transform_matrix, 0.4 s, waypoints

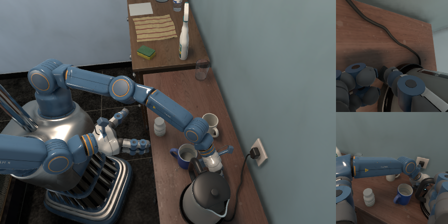R 470 -15 313, 68 69 -23, 71 -70 0, 115, tips 0 -72 116, 15 70 117, -15 70 117. L 787 7 62, 58 -38 -72, 24 -76 60, 6, tips 0 0 114, 15 -28 95, -15 -28 96. Camera 660 -314 899, -14 55 -82, 97 25 0
right matrix: 0.164 0.712 0.682 0.470 0.161 -0.702 0.694 -0.015 0.973 -0.004 -0.230 0.313; gripper: 0.115; thumb: 0.000 -0.072 0.116; index: 0.015 0.070 0.117; middle: -0.015 0.070 0.117
left matrix: 0.780 0.242 0.577 0.787 0.520 -0.764 -0.382 0.007 0.348 0.597 -0.722 0.062; gripper: 0.006; thumb: 0.000 0.000 0.114; index: 0.015 -0.028 0.095; middle: -0.015 -0.028 0.096

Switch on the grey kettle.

right matrix: 0.163 0.712 0.683 0.470 0.161 -0.702 0.694 -0.014 0.973 -0.003 -0.229 0.313
left matrix: 0.781 0.242 0.576 0.776 0.519 -0.765 -0.382 0.033 0.348 0.597 -0.723 0.106; thumb: 0.000 0.001 0.114; index: 0.015 -0.027 0.095; middle: -0.016 -0.027 0.096
